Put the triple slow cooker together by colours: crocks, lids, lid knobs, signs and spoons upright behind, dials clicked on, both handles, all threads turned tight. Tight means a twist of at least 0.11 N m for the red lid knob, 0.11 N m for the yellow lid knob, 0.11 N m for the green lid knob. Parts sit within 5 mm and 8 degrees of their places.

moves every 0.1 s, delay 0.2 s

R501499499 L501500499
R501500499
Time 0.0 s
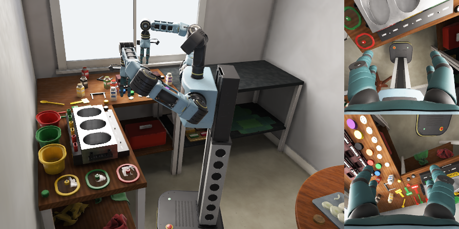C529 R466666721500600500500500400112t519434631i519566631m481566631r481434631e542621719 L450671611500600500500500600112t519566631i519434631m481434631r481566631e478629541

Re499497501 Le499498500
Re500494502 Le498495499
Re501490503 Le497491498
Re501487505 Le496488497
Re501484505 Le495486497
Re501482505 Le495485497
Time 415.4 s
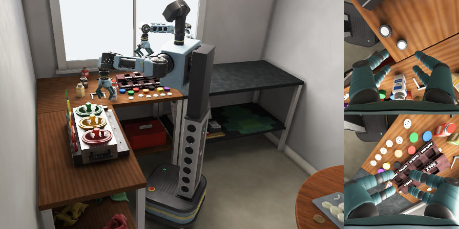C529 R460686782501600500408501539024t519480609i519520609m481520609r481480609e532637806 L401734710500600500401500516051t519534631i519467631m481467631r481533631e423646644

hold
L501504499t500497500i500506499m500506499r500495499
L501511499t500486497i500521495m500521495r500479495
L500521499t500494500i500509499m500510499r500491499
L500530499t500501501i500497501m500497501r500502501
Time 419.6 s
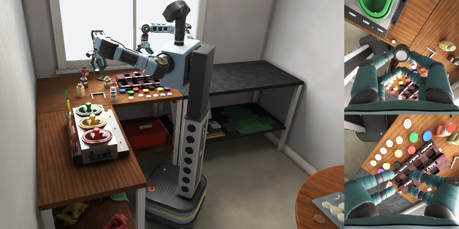C529 R460686782501600499408501539024t519480609i519520609m481520609r481480609e532637806 L395678693500600500427499568027t519521630i519478631m481495626r481505626e426623622

L472497428499522499500
L472499428499522500500
L473500429499521500500e511509460
L473500428499521500500e512509463
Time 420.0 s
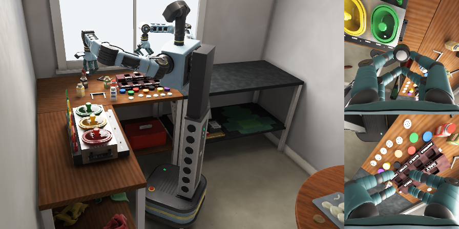C529 R460686782501600500408501539024t519480609i519520609m481520609r481480609e532637806 L387676670500600501446500584027t519521630i519478631m481495626r481505626e429626606

L473500429499520500500t500475490i500541476m500521486r500478486e513509467
L472500428499519500500e513509471
L473500429499517500500
L473500431499515500500r500479486
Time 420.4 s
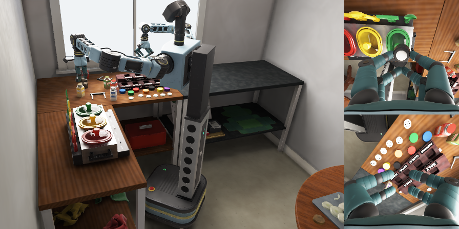C529 R460686782501600500408501539024t519480609i519520609m481520609r481480609e532637806 L380676650501600500463500593027t519521630i519478631m481495626r481505626e433628596

L475501434499513500500i500540476
L478501441499511500500i500540477m500521487
L482500450499509501500m500520487r500479487
L487500462499506501500
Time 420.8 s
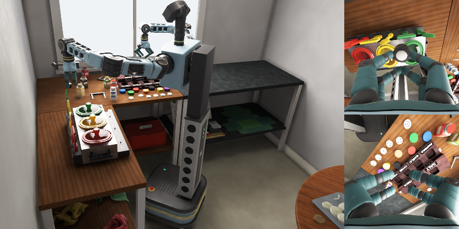C529 R460686781501600500408501539024t519480609i519520609m481520609r481480609e532637806 L371676625501600500481500598027t519522630i519478631m481495626r481505626e437632588

L491499473499504501500t500476491r500480487
L495499484
Li500539478m500520488r500481488
hold
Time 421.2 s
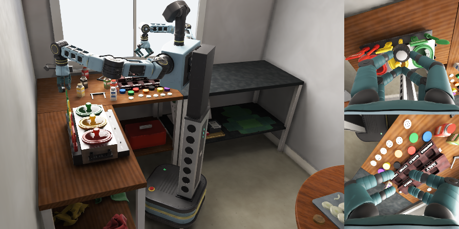C529 R460686781501600500408501539024t519480609i519520609m481520609r481480609e532637806 L368677615501600500487500599027t519522630i519479631m481495626r481505626e438632587

Lt500477491i500537479m500518489r500482489
Li500537480
Li500536480m500517489r500483489
Lt500478492i500536481r500483490
hold
L502499501
hold
Lt500479492i500535481m500516490r500484490
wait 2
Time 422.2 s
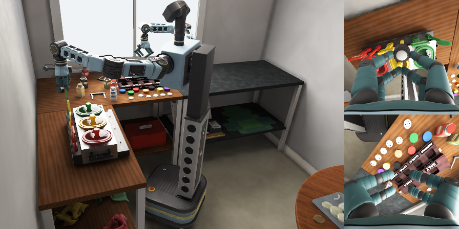C529 R460686781501600500408501539024t519480609i519520609m481520609r481480609e532637806 L367676614500600499487501599027t519522630i519479631m481495626r481505626e438633587

B498498501
B491493505
L502499501 B481486511
B472478517
B464471522
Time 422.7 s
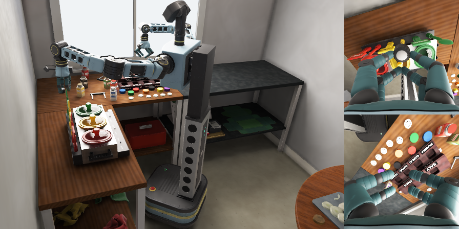C529 R461687781501600500408501538024t519480609i519520609m481520609r481480609e533637807 L369677613501600500486501599027t519522630i519479631m481495626r481505626e440633587

B457466527
B452462530
B449459531
B448458531
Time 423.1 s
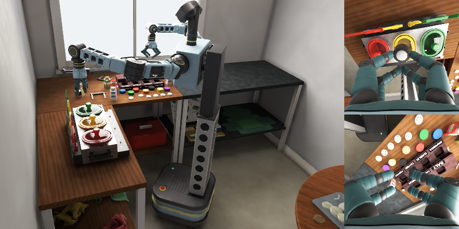C529 R477686783501600500405501531024t519480609i519520609m481520609r481480609e547637814 L399676608500600500478501598027t519522630i519479631m481495626r481505626e472633587

B450460531
B453462529
B457466526
B463471523
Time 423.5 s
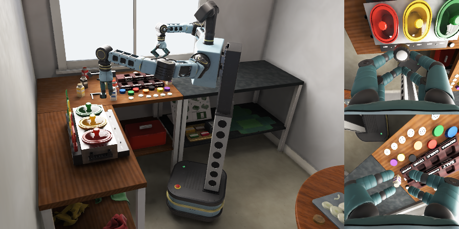C529 R494686786501600500402501522024t519480609i519520609m481520609r481480609e560637823 L432676605500600500469501595027t519522630i519479631m481495626r481505626e506633590

B472478518
B481485512
B490492506
hold
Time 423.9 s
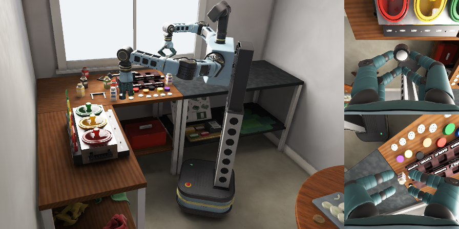C529 R503686788500600500401500517024t519480609i519520609m481520609r481480609e566637828 L451676605500600499464501593027t519522630i519479631m481495626r481505626e524632593

hold
hold
hold
hold
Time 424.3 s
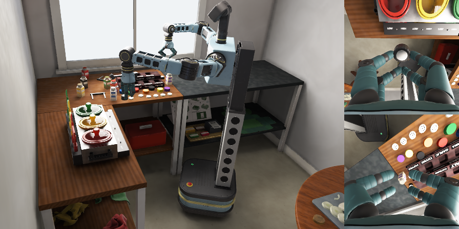C529 R503687788501600500401501516024t519480609i519520609m481520609r481480609e567637829 L452677604501600500464501593027t519522630i519479631m481495626r481505626e528633594

hold
hold
hold
R500500500
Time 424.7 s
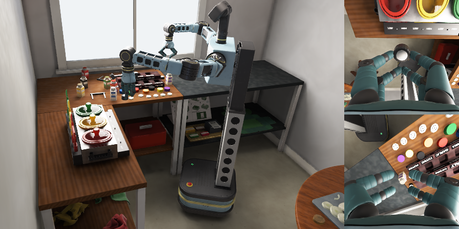C529 R504686788501600500401501516024t519480609i519520609m481520609r481480609e568637829 L453676604500600500464501593027t519522630i519479631m481495626r481505626e528633594

hold
hold
L501506499
L499515497
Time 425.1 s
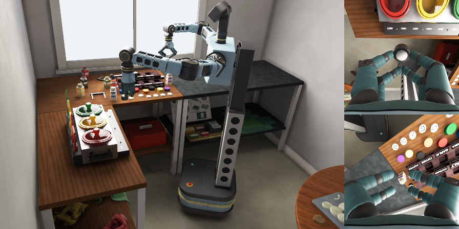C529 R503686788501600500401501516024t519480609i519520609m481520609r481480609e568637829 L453677604500600500464501593027t519522630i519479631m481495626r481505626e528633594

L497530493
L495542490
L493554486
L492562484
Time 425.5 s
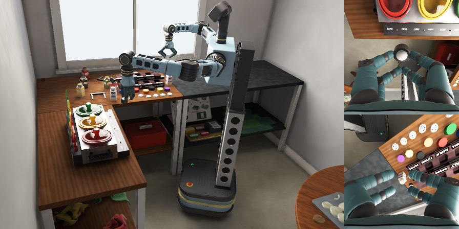C529 R503686788501600500401501516024t519480609i519520609m481520609r481480609e568637829 L452684602501600500464501593027t519522630i519479631m481495626r481505626e527635594

L492565484
L493565485
L494558487
L496551490
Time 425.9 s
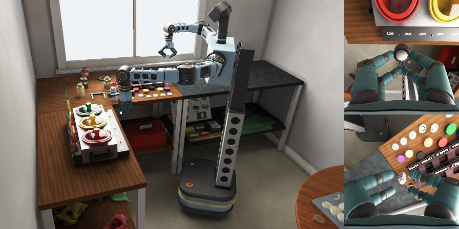C529 R503686788501600500401501516024t519480609i519520609m481520609r481480609e568637829 L449705597501600500464501593027t519522630i519479631m481495626r481505626e525641595

L498539494
L500527497
L501515499
hold
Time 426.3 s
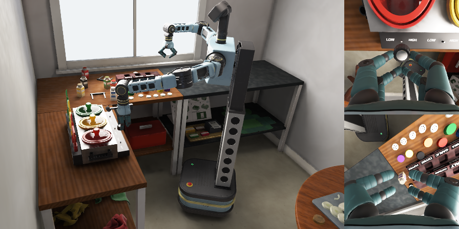C529 R503686788501600500401501516024t519480609i519520609m481520609r481480609e568637829 L448718594501600500464501593027t519522630i519479631m481495626r481505626e522645597

hold
L501500500
hold
hold
L501506500
